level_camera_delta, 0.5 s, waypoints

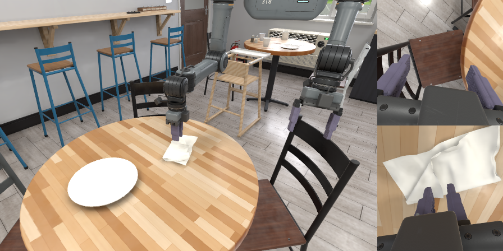R -47 500 744, -1 100 0, -37 -1 -93, 24. L 358 360 560, -17 95 -26, -97 -11 23, 94. Base. Camera 1330, 0 52 85, 100 0 0

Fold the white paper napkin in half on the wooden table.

R495504505500483499500 B500500500
